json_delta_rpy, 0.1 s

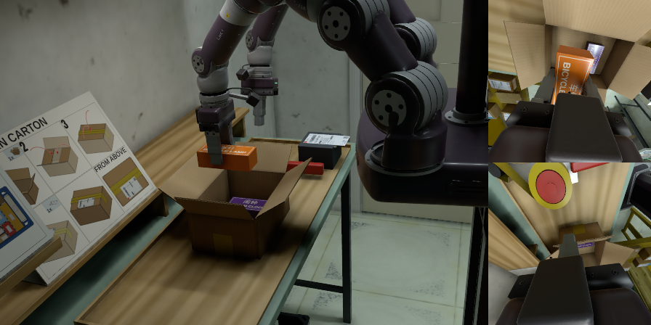R 452 -319 212, 2 26 -97, -99 11 1, 0. L 468 -28 241, -1 0 -100, -12 -99 0, 52. Base. Camera 69 1061 740, 28 -87 -41, -96 -26 -9

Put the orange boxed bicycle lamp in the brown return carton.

{"left": {"position": {"x": -0.5, "y": -1.1, "z": -22.2}, "grip": 0.44}}
